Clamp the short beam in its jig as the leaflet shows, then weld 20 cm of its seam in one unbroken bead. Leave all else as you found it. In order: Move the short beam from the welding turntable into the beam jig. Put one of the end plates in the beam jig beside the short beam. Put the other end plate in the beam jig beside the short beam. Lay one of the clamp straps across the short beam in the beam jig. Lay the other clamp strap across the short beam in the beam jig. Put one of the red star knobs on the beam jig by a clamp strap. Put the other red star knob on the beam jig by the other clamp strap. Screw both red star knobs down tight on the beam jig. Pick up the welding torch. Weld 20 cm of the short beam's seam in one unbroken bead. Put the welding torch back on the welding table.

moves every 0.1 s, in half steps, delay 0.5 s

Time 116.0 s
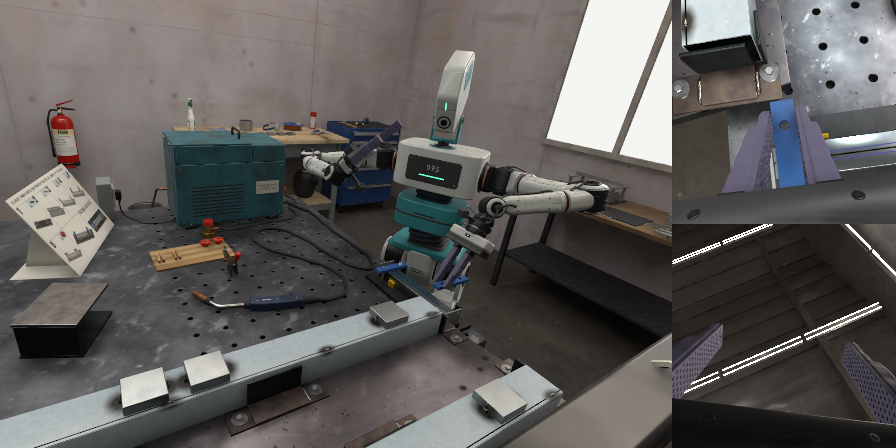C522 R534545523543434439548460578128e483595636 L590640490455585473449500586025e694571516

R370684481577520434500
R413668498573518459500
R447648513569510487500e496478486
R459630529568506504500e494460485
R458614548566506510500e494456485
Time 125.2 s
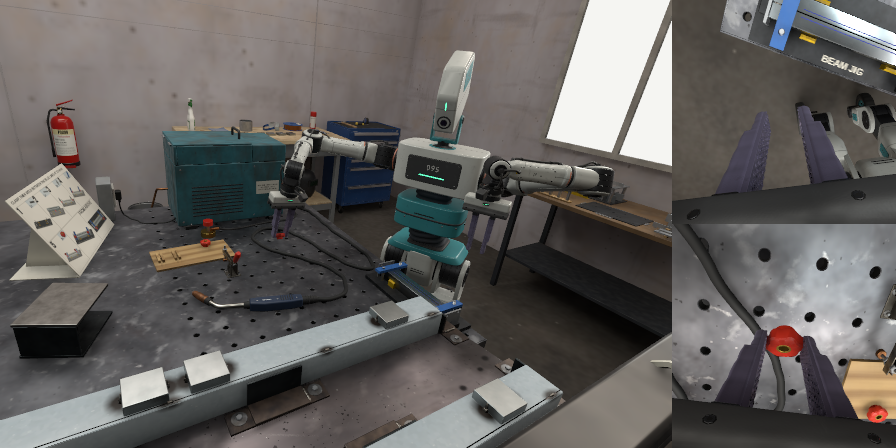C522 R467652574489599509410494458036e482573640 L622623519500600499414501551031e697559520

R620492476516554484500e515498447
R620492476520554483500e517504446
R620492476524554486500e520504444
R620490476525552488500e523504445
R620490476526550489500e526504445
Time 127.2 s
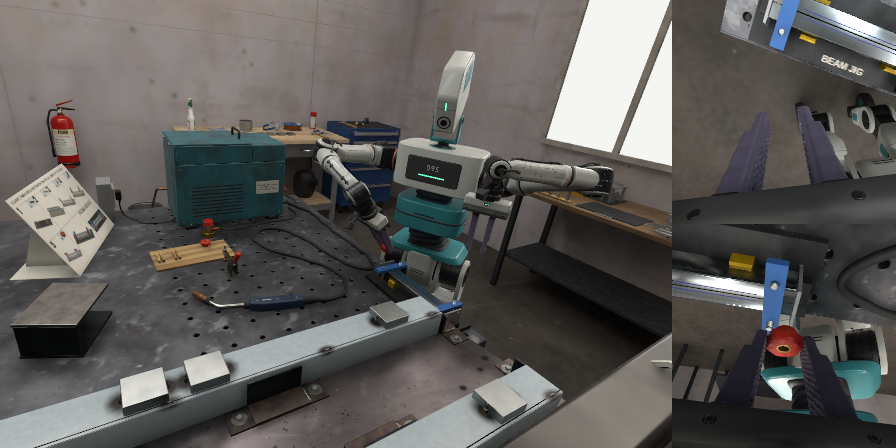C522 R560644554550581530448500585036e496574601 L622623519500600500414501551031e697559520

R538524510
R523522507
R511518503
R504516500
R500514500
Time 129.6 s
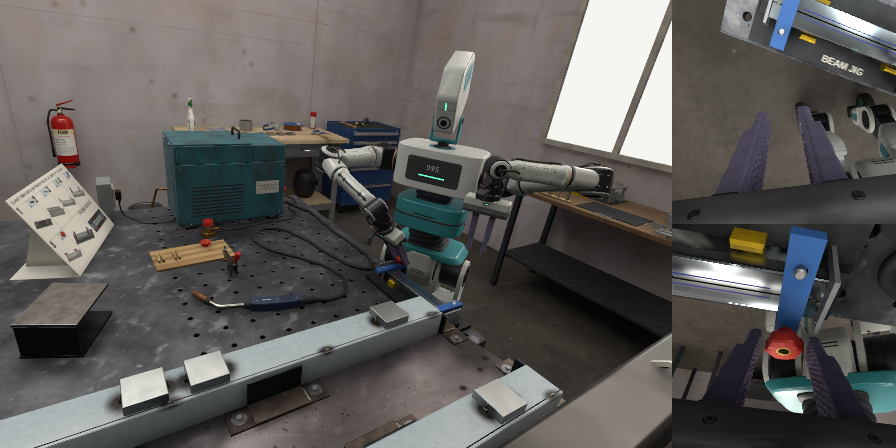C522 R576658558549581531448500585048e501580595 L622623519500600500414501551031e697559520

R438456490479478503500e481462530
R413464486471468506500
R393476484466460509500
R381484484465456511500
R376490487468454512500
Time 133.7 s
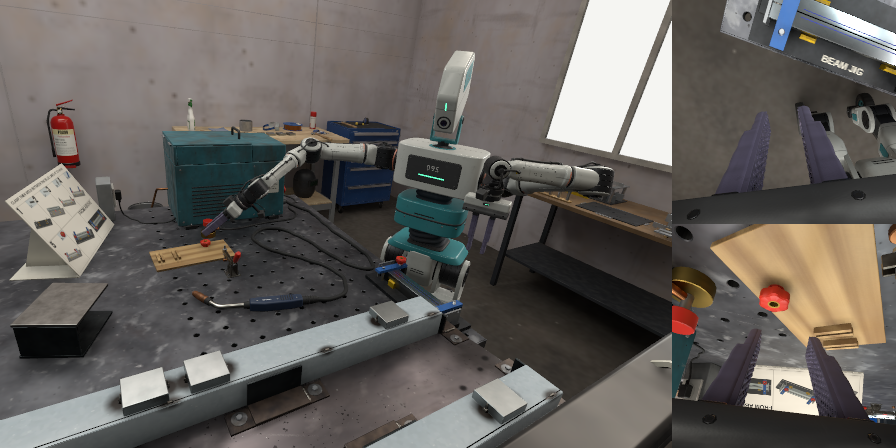C522 R390659583428569500501500400048e481584638 L622623519500600500414501551031e697559520

R500514500
R500506500
hold
R500500500
hold
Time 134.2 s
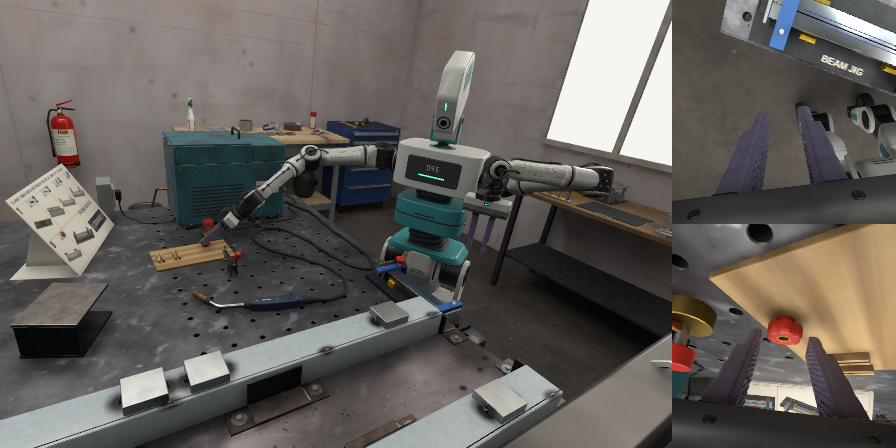C522 R386671587428569500501500400048e482591634 L622623519500600500414501551031e697559520

hold
hold
R500500500500500500470
hold
hold
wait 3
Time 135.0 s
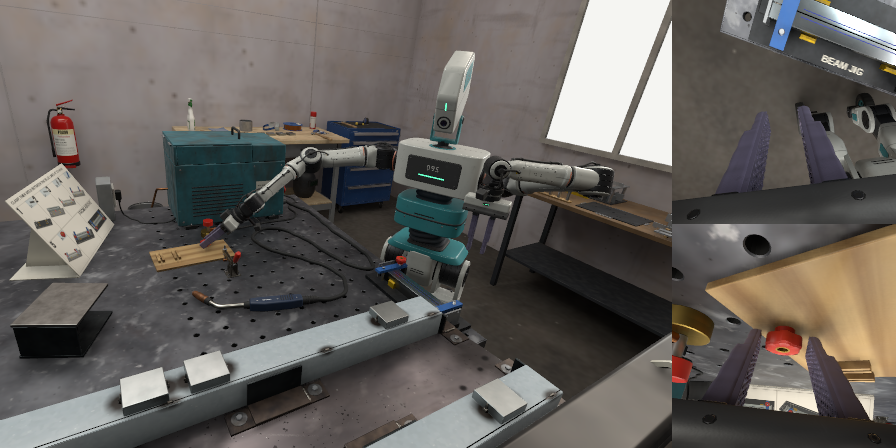C522 R386673587428569500501500400048e482591634 L622623519500600500414501551031e697559520

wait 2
R500494500
R500486500
R502470499499500498500
R510456497496502498500
R528450488487510494500
R548454479478518490500e495462531
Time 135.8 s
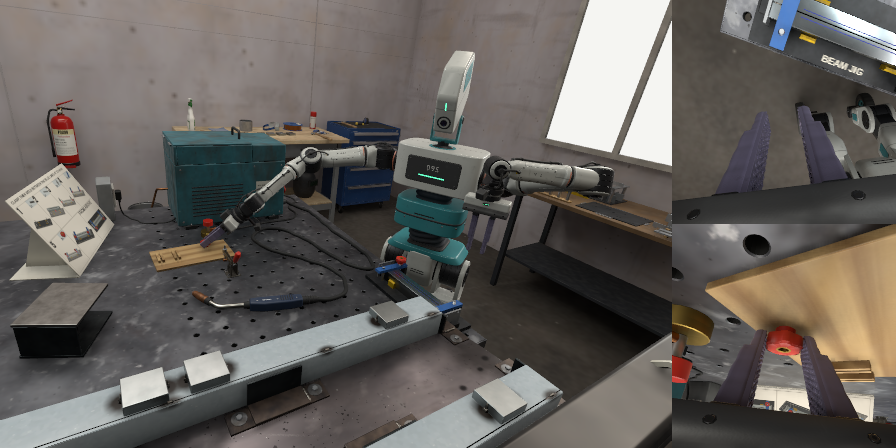C522 R386672587428569500501500400037e482591634 L622623519500600500414501551031e697559520

R574468468469526483500
R597482459462534478500
R610490454457540474500
R615494451456544473500
R619496450459546471500e501488506
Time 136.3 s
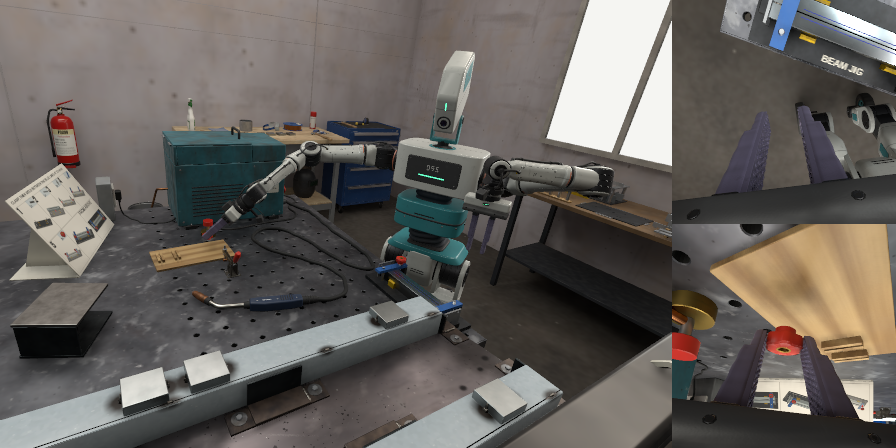C522 R392661584431572498494491401037e481584641 L622623519500600500414501551031e697559520

R620498452461546470500e500490500
R620496452462546467500e500494500
R620498455465548465500
R620498455468550465500
R620498455472550465500
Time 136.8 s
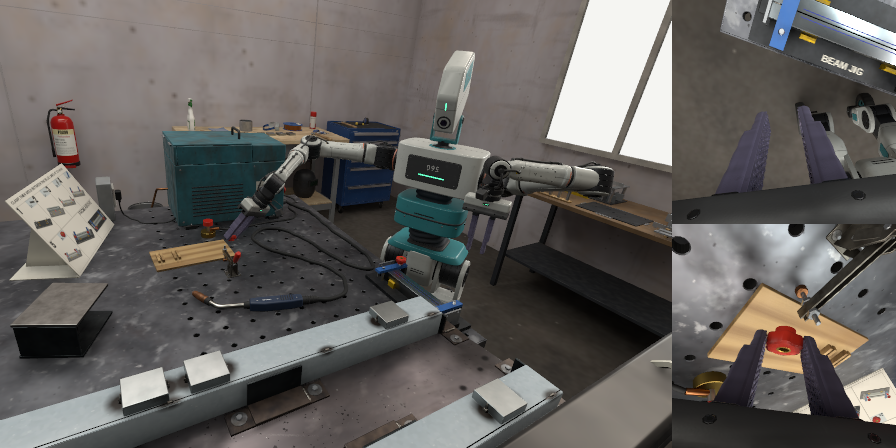C522 R421658572446584490453461421037e481580647 L622623519501600500414501551031e697559520

R621496457474548464500e500500481
R621496457476550463500e501498478
R617496459480550463500e502498476 L500500500
R618496460482550462500e502502476
R617494461485550462500e503504473
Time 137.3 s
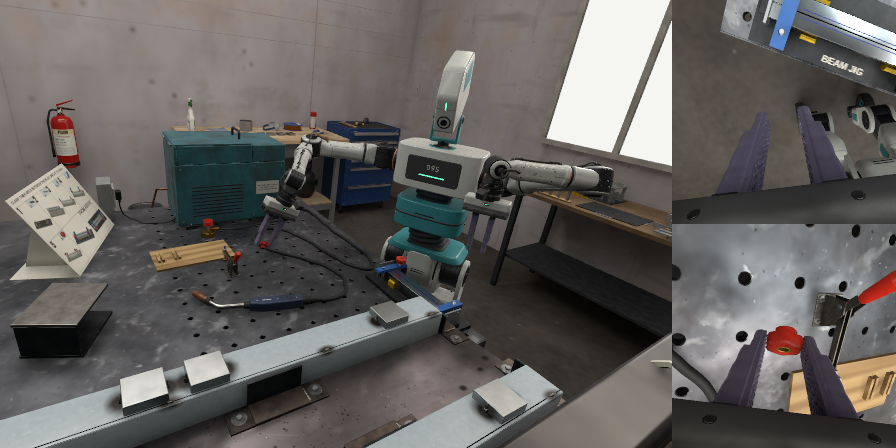C522 R450657560464592483417460460037e481580646 L622623519500600500414501551031e697559520

R615496462489548462500e504504467
R617496461491550461500e505508465
R619496462492552458500e506510464
R620494464493552457500e508508463
R621492466498550457500e511510456
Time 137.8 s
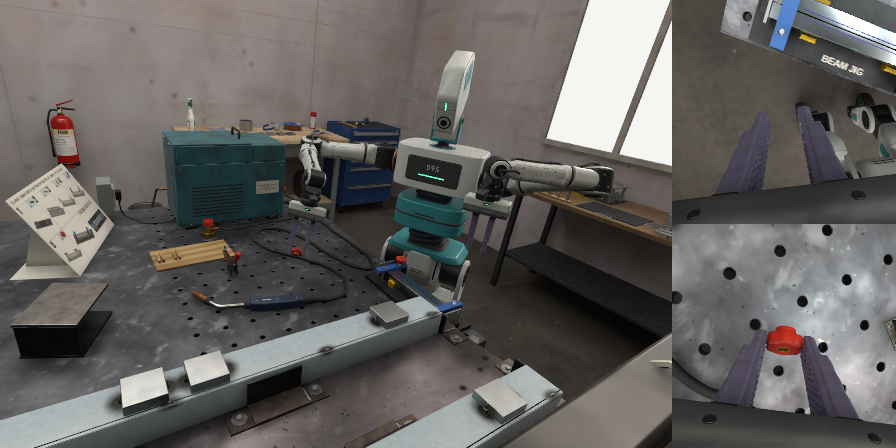C522 R486655548488596475402492516037e481580638 L622623519500600500414501551031e697559520

R623494465502550457500e513512455
R623494465504552456500e515514454
R624492466507552456500e519516449
R622492467510550454500e520518451
R622492467512548453500e523520452
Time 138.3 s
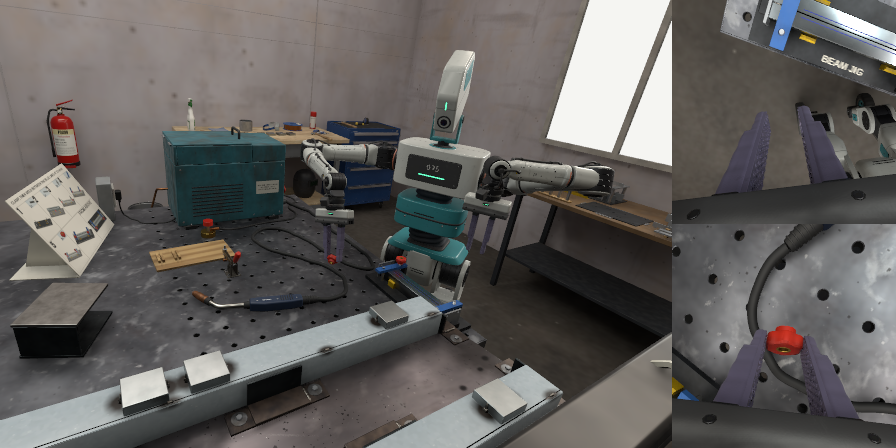C522 R515654538509595470421525556037e483581630 L622623519501600500414501551031e697559520

R621492468515548454500
R621492468517546455500
R620494471520546456500
R620494471525544455500e538526450
R615492471525542455500e542522450
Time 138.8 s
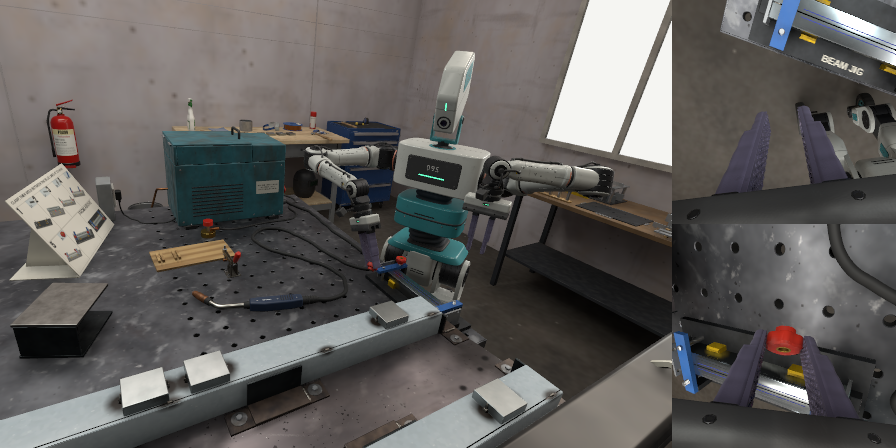C522 R553652528534588467476542588037e489586613 L622623519501600500414501551031e697559520

R604494476525538460500
R588494480521532464500
R563496484515522475500
R538498489510514485500
R517498497505506492500
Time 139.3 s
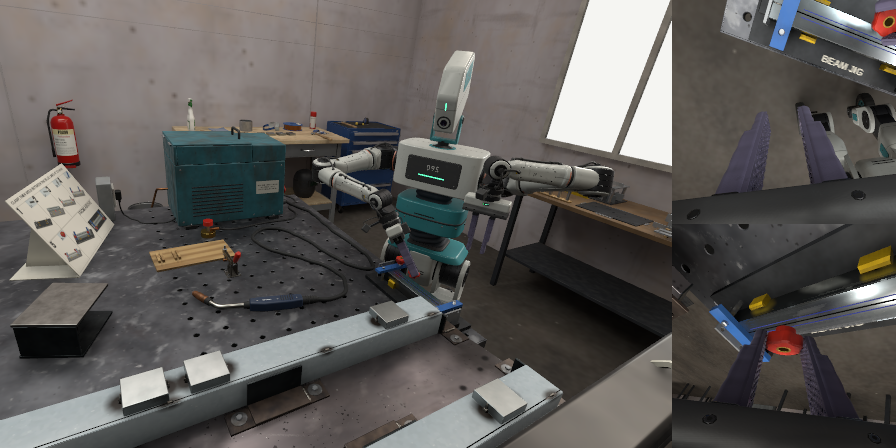C522 R583650520552578466525524594037e497592601 L622623519500600499414501551031e697559520

hold
hold
R500502500
R501502497
R504502491
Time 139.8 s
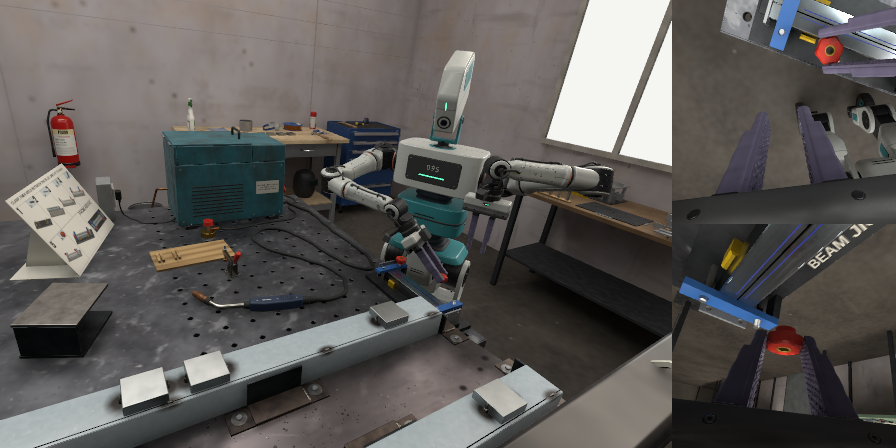C522 R601649516563569465549500587037e505598592 L622623519500600500414501551031e697559520

R510502482
R519504466
R524506454
R528508449
R524510451
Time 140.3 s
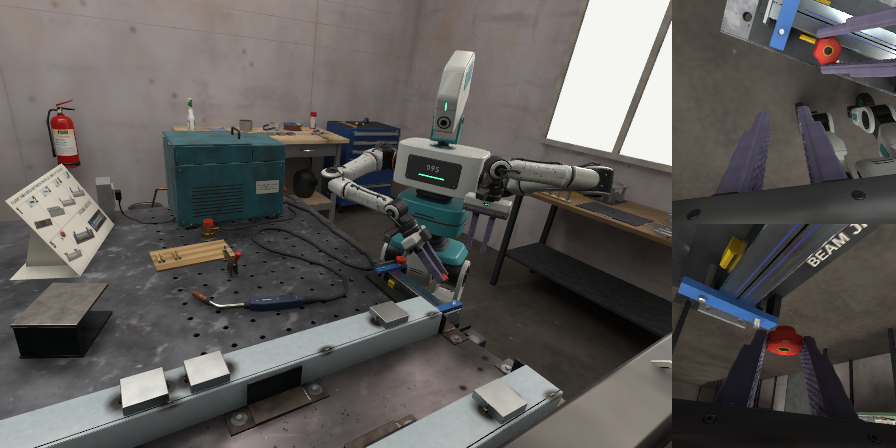C522 R602649515563569465549500587037e506599592 L622623519500600500414501551031e697559520

R518512464
R512514477
R506516487
R502516496
R500514500e500500500
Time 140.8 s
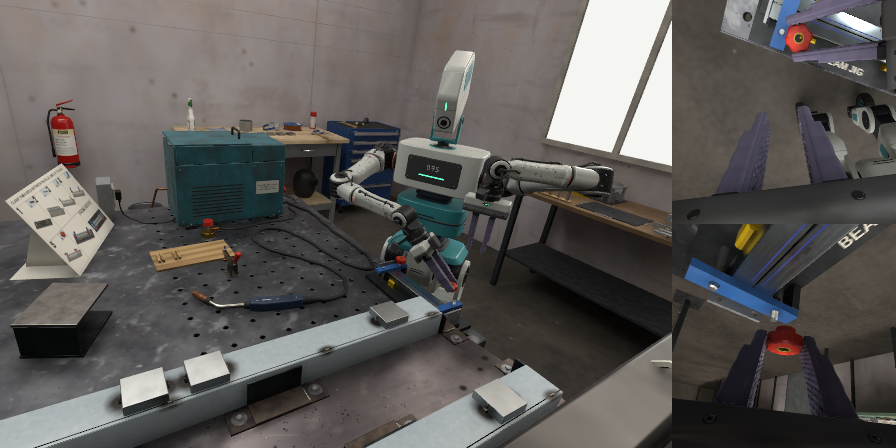C522 R607651504563569465549499587037e514600586 L622623519500600499414501551031e697559520

R498512501
R498510501
R500510500
R500508500
R500506500
